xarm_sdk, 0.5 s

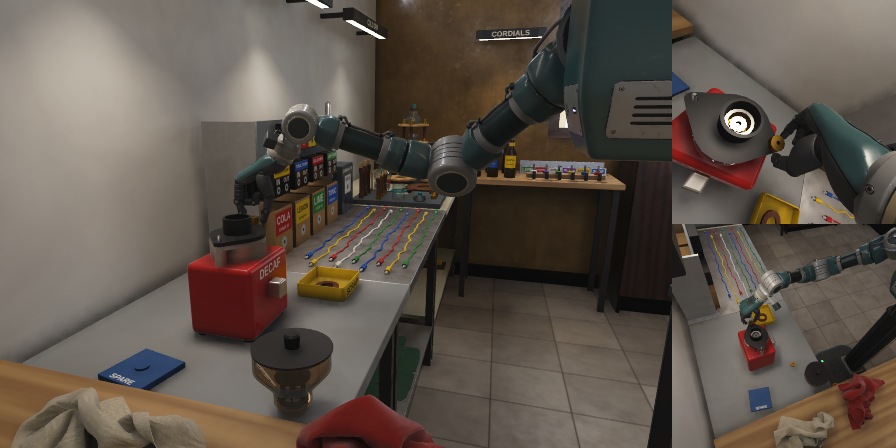R 679 -214 932, 0 1 -100, 100 1 0, 15, tips 15 26 125, 15 68 125, 6 43 74, -10 40 66, -22 40 59. Base. Camera 183 675 1167, 32 -92 -25, -94 -33 -1
arm.set_servo_cartesian([679.0, -214.3, 932.4, 179.8, -0.6, 90.6])
arm.set_gripper_position(130)
arm.move_thumb(15.5, 26.0, 124.6)
arm.move_index(15.0, 68.1, 125.4)
arm.move_middle(6.4, 43.4, 73.8)
arm.move_ring(-10.2, 40.3, 66.1)
arm.move_little(-21.7, 39.5, 59.1)
base.move(0.0, 0.0, 0.0)

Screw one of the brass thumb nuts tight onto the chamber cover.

arm.set_servo_cartesian([679.7, -207.9, 930.6, 179.6, -0.3, 131.9])
arm.set_gripper_position(127)
arm.move_thumb(15.4, 26.2, 124.7)
arm.move_index(14.7, 68.1, 125.5)
arm.move_middle(6.5, 43.4, 73.2)
arm.move_ring(-10.3, 40.3, 65.4)
arm.move_little(-21.0, 39.6, 58.5)
base.move(0.0, -0.1, -0.1)
